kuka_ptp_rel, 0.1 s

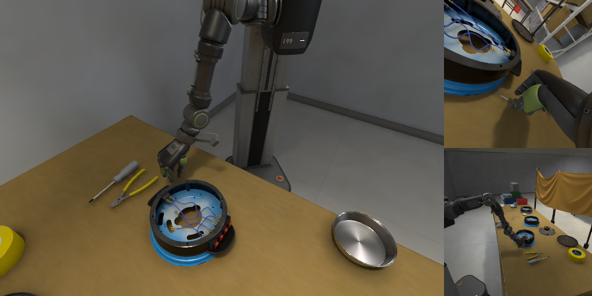R joints 111 33 -18 88 36 17 -10, 421 -484 40, 0 0 -100, 47 -88 0, 7, tips 16 35 114, 19 66 113, 6 50 71, -12 46 64, -26 44 58. Torso joints 833. Camera 909 -435 579, -73 16 -66, 20 98 2

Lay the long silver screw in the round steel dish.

PTP_REL {A1 -0.87, A2 0.51, A3 0.77, A4 -0.87, A5 -1.03, A6 -0.09, A7 -0.15}
GRIP(7.0)
